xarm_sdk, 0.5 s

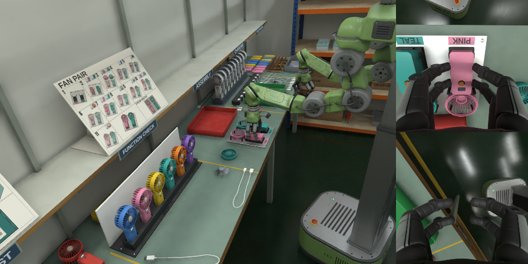R 481 -266 81, -1 -11 -99, -99 14 0, 28, tips 18 -22 130, 18 22 130, -18 22 131, -18 -21 130. L 473 283 48, -3 0 -100, -32 95 1, 36, tips 18 25 145, 18 -27 145, -18 -26 145, -18 26 145. Base. Camera -336 1401 913, 64 -57 -51, -70 -70 -10
right.set_servo_cartesian([480.6, -265.6, 80.6, -179.9, -6.1, -97.8])
right.set_gripper_position(188)
right.move_thumb(18.2, -21.8, 130.1)
right.move_index(18.4, 22.1, 130.3)
right.move_middle(-18.4, 21.7, 130.6)
right.move_ring(-18.4, -21.4, 130.3)
left.set_servo_cartesian([472.7, 283.4, 48.0, 179.3, -1.5, -161.6])
left.set_gripper_position(244)
left.move_thumb(18.2, 25.0, 145.4)
left.move_index(18.4, -27.1, 145.3)
left.move_middle(-18.4, -26.4, 145.1)
left.move_ring(-18.4, 25.7, 145.2)
base.move(0.0, 0.0, 0.0)

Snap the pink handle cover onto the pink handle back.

right.set_servo_cartesian([481.2, -265.5, 80.3, -179.9, -6.1, -97.8])
right.set_gripper_position(187)
right.move_thumb(18.2, -21.6, 130.0)
right.move_index(18.4, 21.8, 130.1)
right.move_middle(-18.4, 21.8, 130.5)
right.move_ring(-18.4, -21.5, 130.2)
left.set_servo_cartesian([469.7, 283.0, 34.1, 179.8, -2.3, -162.0])
left.set_gripper_position(144)
left.move_thumb(18.2, -2.5, 133.6)
left.move_index(18.4, 13.1, 126.3)
left.move_middle(-18.4, 13.5, 126.4)
left.move_ring(-18.4, -12.7, 126.6)
